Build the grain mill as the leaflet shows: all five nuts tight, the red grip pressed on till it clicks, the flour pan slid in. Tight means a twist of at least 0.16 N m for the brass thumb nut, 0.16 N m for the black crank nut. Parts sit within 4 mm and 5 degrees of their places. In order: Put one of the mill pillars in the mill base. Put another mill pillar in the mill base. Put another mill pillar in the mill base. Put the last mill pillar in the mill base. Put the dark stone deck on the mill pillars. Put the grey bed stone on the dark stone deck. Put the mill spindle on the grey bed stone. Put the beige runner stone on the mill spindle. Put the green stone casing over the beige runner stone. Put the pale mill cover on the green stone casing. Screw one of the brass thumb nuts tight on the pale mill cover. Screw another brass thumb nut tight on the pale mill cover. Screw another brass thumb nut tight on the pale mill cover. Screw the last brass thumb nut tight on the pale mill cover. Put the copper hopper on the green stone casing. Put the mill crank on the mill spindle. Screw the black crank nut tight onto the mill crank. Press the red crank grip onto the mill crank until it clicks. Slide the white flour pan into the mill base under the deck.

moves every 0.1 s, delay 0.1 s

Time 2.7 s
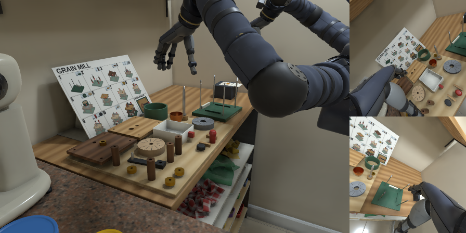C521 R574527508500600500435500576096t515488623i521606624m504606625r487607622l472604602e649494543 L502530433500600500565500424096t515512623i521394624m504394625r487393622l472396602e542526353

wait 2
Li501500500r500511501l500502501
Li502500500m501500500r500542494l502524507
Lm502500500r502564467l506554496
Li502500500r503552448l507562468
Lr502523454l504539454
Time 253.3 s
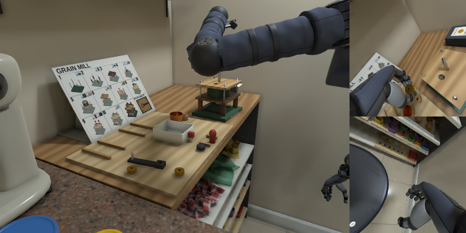C521 R694704498524593471440537571060t515509625i521584626m504585625r488585622l472587609e717577471 L526543510500600500558500418019t515470624i524436625m506435625r490458556l478458551e520520412

L507508541500493500500
L504514526501495500500
L502515511
L500510502501499501500
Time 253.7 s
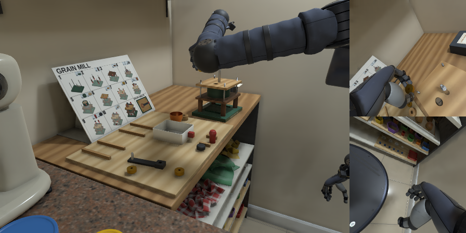C521 R694704498524593471440537571060t515509625i521584626m504585625r488585622l472587609e717577471 L528545525500600500564499423019t515470624i524436625m506435625r490458556l478458551e523522431

hold
L500500499500500500500
hold
L500501500
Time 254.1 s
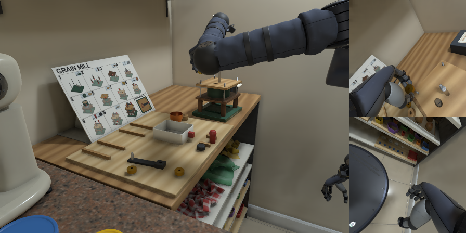C521 R694704498524593471440537571060t515509625i521584626m504585625r488585622l472587609e717577471 L528548525500600500565500424019t515470624i524436625m506435625r490458556l478458551e524523431

L501508499
L501515499500500499500
L501515499
L500512500
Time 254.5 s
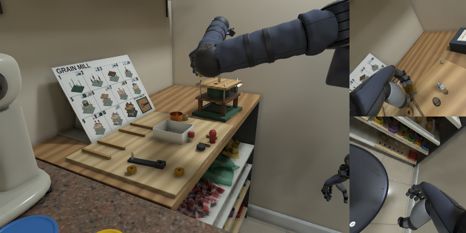C521 R694704498524593471440537571060t515509625i521584626m504585625r488585622l472587609e717577471 L528552525501600500565500424019t515470624i524436625m506435625r490458556l478458551e524525430

L500509500
L500508499499504500500
L500504500500522500500e496496487
L500501500500534499500
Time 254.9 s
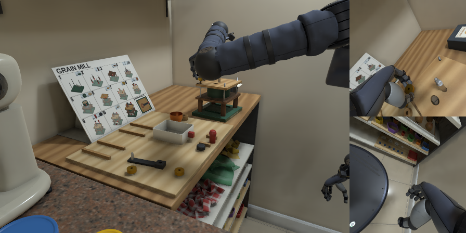C521 R694704498524593471440537571060t515509625i521584626m504585625r488585622l472587609e717577471 L528556525501600499560499420019t515470624i524436625m506435625r490458556l478458551e524527429

L500499499501507500500
L500499500501473500500
L501499501500473500500
L501499501500489500500
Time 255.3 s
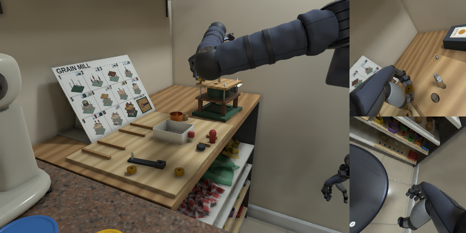C521 R694704498524593472440537571060t515509625i521584626m504585625r488585622l472587609e716577472 L528556525501600500562499421019t515470624i524437625m506435625r490458556l478458551e524526428

hold
hold
hold
hold
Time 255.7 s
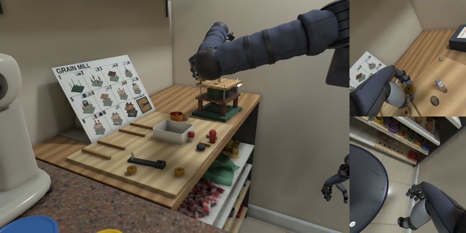C521 R694704498524593472440537571060t515509625i521584626m504585625r488585622l472587609e716577472 L528556525501600500565499424019t514470624i524437625m506435625r490458556l478458551e524526429

L500501500499500501500t502482494i498508497m500509497r500499499
L499503499
L499504499500500501500t502483494
L499504499500504501500t502484495
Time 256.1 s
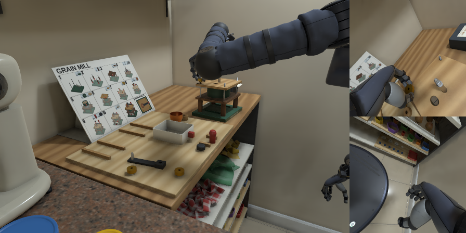C521 R694704498524593471440537571060t515509625i521584626m504585625r488585622l472587609e716577472 L528557525500600499565499424019t515470624i523436625m506435625r490457556l478458551e524526430

L499503500500521500500t501490497i499505499m500506498
L499501500499540500500t501487496i499507498m500507497
L499501499500548500500t500483495i499507498m500507497
L499501499500549499500t500481494i499509497m500509497e495490491
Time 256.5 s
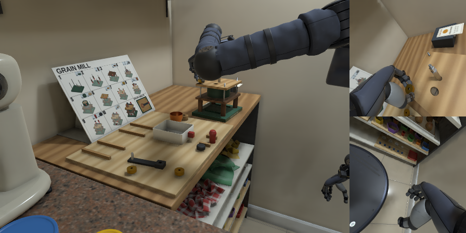C521 R694704498524593471440537571060t515509625i521584626m504585625r488585622l472587609e716577472 L528558525499600498530499405019t516470624i523436625m506436625r490457556l478458551e523526425

L499500499500547499500t500480493i499510497m500509497
L499500500500546499500
L500500500500548499500
L500500500500550499500t499482494
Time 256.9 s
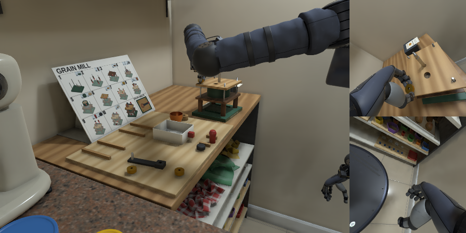C521 R694704498524593471440537571060t515509625i521584626m504585625r488585622l472587609e716577472 L528558525499600499461498408019t516470624i524436625m506435625r490457556l478458551e522523426

L500501500500551499500
L500501500500551500500e514485547
L500501500500551500500t500483495i498508498
L500501500500550500500t500485495m500508497
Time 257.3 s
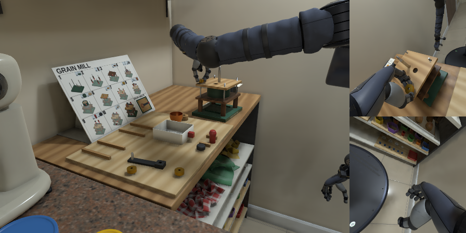C521 R694704498524593471440537571060t515509625i521584626m504585625r488585622l472587609e716577472 L528558525500600499408499460019t515470624i524437625m506435625r490457556l478458551e527520442

L501500500500536500500t500493498i499503499m500504499
L501500500499516501500t501500500i501500500m500499500
Lt500501500i501498500m500497500
Lt500501500i501497500m500497500
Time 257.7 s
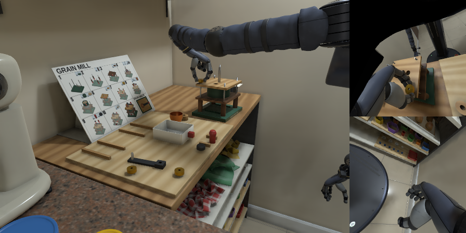C521 R694704498524593471440537571060t515509625i521584626m504585625r488585622l472587609e716577472 L528558525500600499400500501022t516472624i524436625m506435625r490457556l478458551e535514459

Lm500498500
L500501501500499500500i500499500
L500501501500483500500e487504480
L500500500500461500500
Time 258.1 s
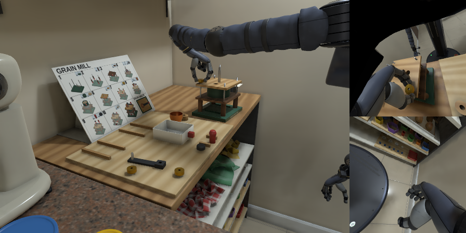C521 R694704498524593471440537571060t515509625i521584626m504585625r488585622l472587609e716577472 L528558525500600499400500498025t516473624i524434625m506433625r490457556l478458551e535514459

L499500498501448500500t499499499
L499499498501445500500
L500499499501446500500
L501499501501449500500
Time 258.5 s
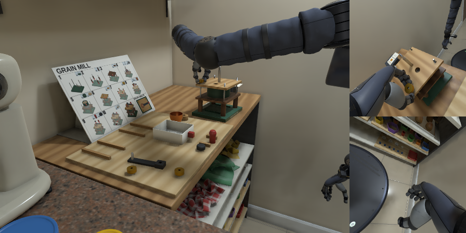C521 R694704498524593472440537571060t515509625i521584626m504585625r488585622l472587609e716577472 L527558525499600498422498438025t515473624i524434625m506432625r490457556l478458551e525520438

L501499501501451500500
L500499500501453500500e496503476
L501500499501454500500e503517489
L501500500501451501500e509527502
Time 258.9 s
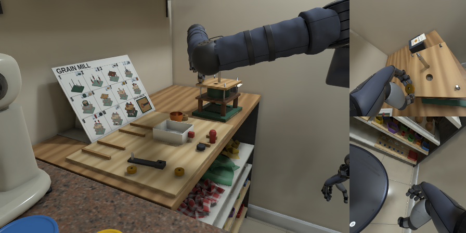C521 R694704498524593471440537571060t515509625i521584626m504585625r488585622l472587609e716577472 L528558525500600498493498400025t515473623i524434625m506432625r490457556l478458551e522522424

L500500501501448501500
L499499501500446500500
L500500500500445500500t500500501i499499500m500503500r500502510l501503509
L500500500500444501500t500503501m500502500e513501540
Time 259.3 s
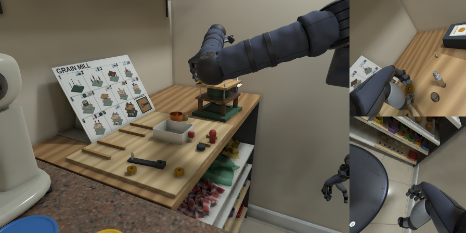C521 R694704498524593471440537571060t515509625i521584626m504585625r488585622l472587609e716577472 L528558525501600500565499424025t515473623i524434625m506432625r490457556l478458551e525530428

L500500501499449501500t501494500i499503500m500504499l501502507
L501499501499486501500t502485496i499509498m500507497r500500499l500499499
L501500500499529500500t502478493i499512497m499510496l501500497
L499500498499551500500l501500497
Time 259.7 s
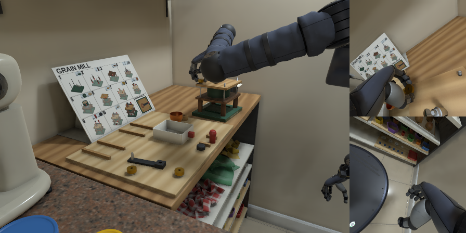C521 R694704498524593471440537571060t515509625i521584626m504585625r488585622l472587609e716577472 L528558525500600500589500455021t515471624i523436625m506436625r490459564l479461558e529531440

L499500498499555500500t502480493i499510497m500510496r500500497l501499498e486491464
L499500499499554499500i499511497l500499498
L500500500500553499500t499481494r500500497l500500498e490484480
L500499500501551499500r500499497l500500498e490476488
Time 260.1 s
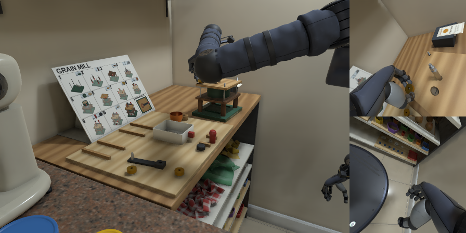C521 R694704498524593471440537571060t515509625i521584626m504585625r488585622l472587609e716577472 L528558525499600498530499405019t517470624i524436625m506437624r490459560l479460555e524528426

L500499499500548499500
L500499500500547499500m499509497r500499498l500499498
L500500500500548499500t500482494r500499498
L500499500500549499500
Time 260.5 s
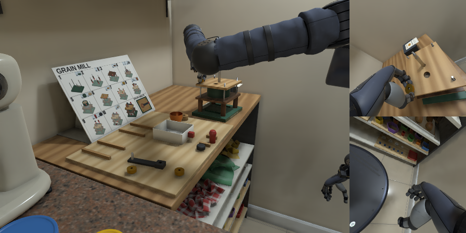C521 R694704498524593471440537571060t515509625i521584626m504585625r488585622l472587609e716577472 L528558525499600499468499405019t516470624i524436625m506436624r490459558l479460553e522522425

L500500500499552499500t500483495i498510497m500508497l500499499
L500500500499554499500t499484495i498509497r500499499e517485553
L500500500500555500500
L501499500500551500500t499489497i498506498m501506498
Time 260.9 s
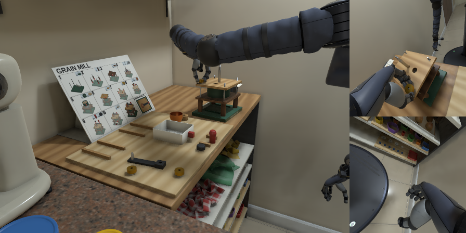C521 R694704498524593471440537571060t515509625i521584626m504585625r488585622l472587609e716577472 L528558525500600500407500464019t516470624i524436625m505436625r490457556l478459551e527519443

L501499500499531500500t500497499i500502499m500502499
Lt500501500i500499500m500499500r500501500
Lt500501500i500498500m499497500
Lt500501500i500498500
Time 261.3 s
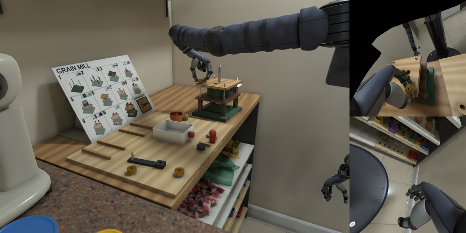C521 R694704498524593471440537571060t515509625i521584626m504585625r488585622l472587609e716577472 L528558525500600500400500500021t516472624i525435625m505436625r490457556l478458551e535513458

hold
L501500500499495500500m500499500
L500500500500475500500
L499501500500455500500e473516449
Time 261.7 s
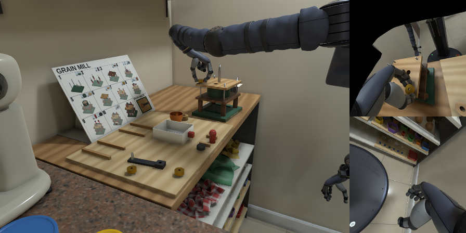C521 R694704498524593471440537571060t515509625i521584626m504585625r488585622l472587609e716577472 L528558525499600499400499493025t516474624i525434625m505433625r490458556l478458551e534514458

L499500498501446500500
L500499497501445500500t500499499
L501499499501447500500r500500501l500501501
L501499501501450500500
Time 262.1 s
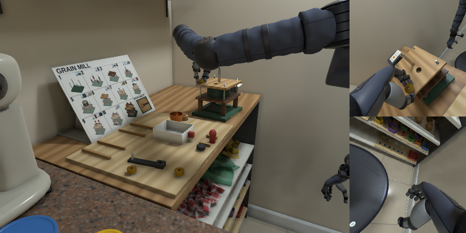C521 R694704498524593472440537571060t515509625i521584626m504585625r488585622l472587609e716577472 L527558524499600498427498431025t516473624i525433625m505432625r490458556l478458551e524520436

L501500501501453500500
L501500500501454500500t499501501m501500500r500501502l500500502e499509482
L501500500501453500500i499499500r500501504l500500503e507526495
L500500500501450500500l501501503e510527507
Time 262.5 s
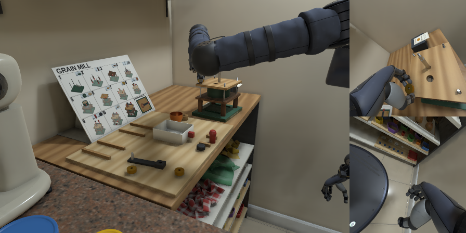C521 R694704498524593471440537571060t515509625i521584626m504585625r488585622l472587609e716577472 L528558525499600499499499400026t516474624i525433625m505433625r490459558l478459553e522522423

L500500501500447500500l501500502
L500500501500445500500r500500502l500500502
L500500501500444501500t500495500i500503500m500504500r500501505l501501504e511502536
L500500500499444501500
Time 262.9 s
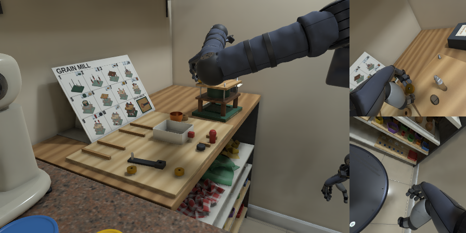C521 R694704498524593472440537571060t515509625i521584626m504585625r488585622l472587609e716577472 L528558525501600500563499422026t515474624i524432625m506433625r490459561l478460556e526530429

L500499500499462501500i500504500
L501500501499504501500t501497499i500499500m501500500l500500501
L500500500499539500500t502488497i499503499m500504498r500499499l500500499e486493470
L499500497499553499500t502481494i499506498m500508496r500500497l500500497
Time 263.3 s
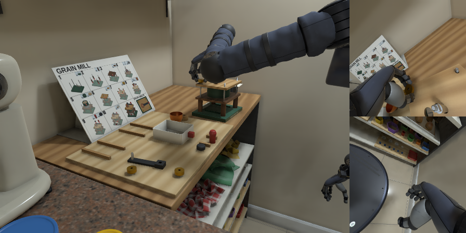C521 R694704498524593471440537571060t515509625i521584626m504585625r488585622l472587609e716577472 L528558525499600500586500449023t515472625i524435625m506435625r490460566l479461559e529531438

L498500498499556500500t501477492i499509497m499511495
L499500500500555500500t499479493i499510497r500500497
L499500500500553499500r500500497l501499498e490480483
L499499500500550499500l501499498e491475493
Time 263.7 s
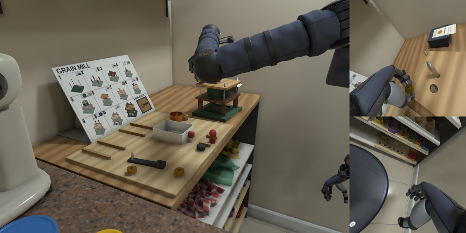C521 R694704498524593472440537571060t515509625i521584626m504585625r488585622l472587609e716577472 L528558525499600499531499405019t517470624i524435625m506436624r491460563l479461556e524528425

L498499500500547499500r500500497l501499498
L499499501500547499500t499480493r499500497l500500498
L499499501501548499500
L499499501500550499500t498480493i498510497r500499498l500500498
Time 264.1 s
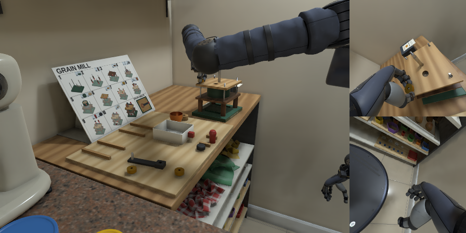C521 R694704498524593471440537571060t515509625i521584626m504585625r488585622l472587609e716577472 L528558525499600498461498408019t517470624i524435625m505436624r491460559l479460554e522522427

L500499501500553499500
L500499501500556499500
L501499501500557499500t498480493r499499499l500499499
L501499500499544499500
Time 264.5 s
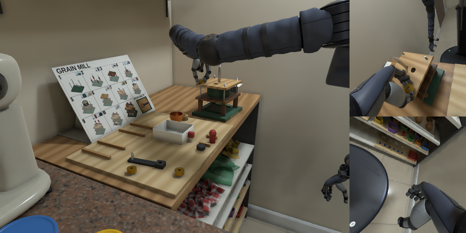C521 R694704498524593471440537571060t515509625i521584626m504585625r488585622l472587609e716577472 L527558525499600500404499471019t516469624i524435625m505436624r491459558l479460552e528519446

L502499500499522499500
Lt498480493r500499499l500499499
hold
hold
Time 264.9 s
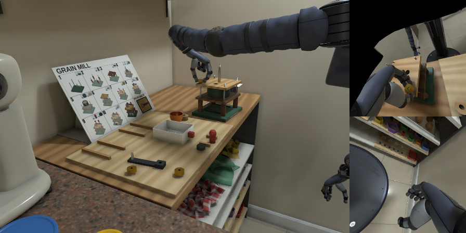C521 R694704498524593471440537571060t515509625i521584626m504585625r488585622l472587609e716577472 L527558525500600499400500500019t515470624i524435625m505436624r490458556l478459551e535514459

Lt500490497i499505499m501505498
Lt501500500i500499500m500501500r500501501l500501501
L501499500t501501500i500498500m500498500
Lt500501500i500498500
hold
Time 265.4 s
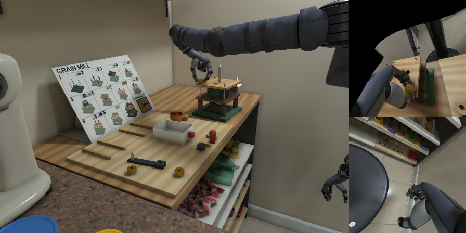C521 R694704498524593471440537571060t515509625i521584626m504585625r488585622l472587609e716577472 L528558525500600499400500500023t515473624i524434625m505435625r490459557l478459552e535514459

hold
L500500500500488500500i500501500e490503485
L500500500500466501500t500498499
L500500499501450501500
L500499498501445500500e476516440
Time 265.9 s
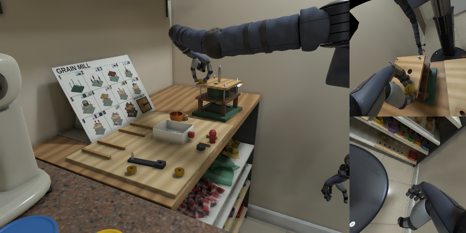C521 R694704498524593471440537571060t515509625i521584626m504585625r488585622l472587609e717577471 L528558525499600498402498478024t515473624i523434625m505434624r490459557l478459552e531516452

L500499499501446499500t501498500
L500499500501448500500m500501500
L500500501501450500500t500500501
L501500501502453500500i500502500
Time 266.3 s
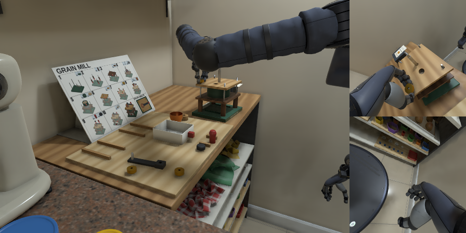C521 R694704498524593471440537571060t515509625i521584626m504585625r488585622l472587609e716577472 L528558524499600498448498415023t515472624i524434625m505433625r490459557l478459552e523521430

L501500500501454500500e502516487
L500500499501452500500e509530500
L500500500501448500500t500500499i499502499
L499500501500446501500
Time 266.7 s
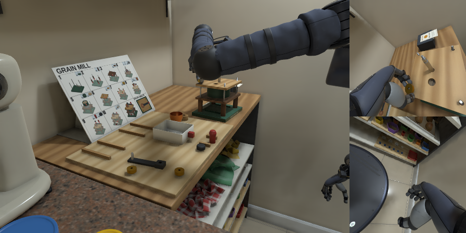C521 R694704498524593472440537571060t515509625i521584626m504585625r488585622l472587609e716577472 L528558525500600499506499400023t515472625i524434625m505434625r490459557l478459552e523527423

L500500501499445501500t500498500i499500500m501499501r500500504l501501503
L500500500500445500500t501495499i500501500m501501500r500501509l501502508e513503539
L500500500500446501500t501486497i500506499m500505498r500500506l501501505
L500499500499477501500t503478493i499510497m500509496r500499500l500499500
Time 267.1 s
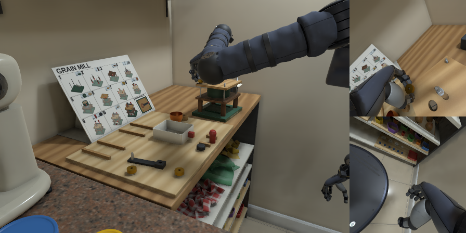C521 R694704498524593471440537571060t515509625i521584626m504585625r488585622l472587609e716577472 L528558525500600500576500435024t515472624i523434625m506433625r490459559l478460553e527531435

L500500501498521500500t504477493m500508497r500500497l501499497e492494485
L499500500499548500500i498510497m500509497r500500497
L499499499500555500500r500500497l500499498
L500500500500555499500i499511497l500500498
